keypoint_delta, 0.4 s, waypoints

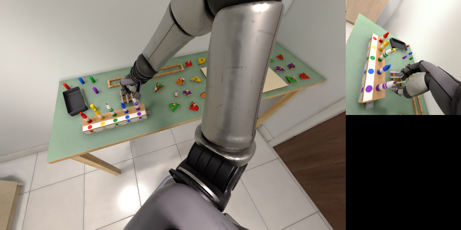R -171 429 368, -3 100 3, -91 -4 41, 24, tips 12 21 105, 20 57 105, 5 58 105, -8 34 55. Base. Head -48 58. Camera 580, 0 85 52, 100 0 0

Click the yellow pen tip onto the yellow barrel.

R499482500497499501505499498t500500500i500501500m500499500r500500499 B500500500 E500500
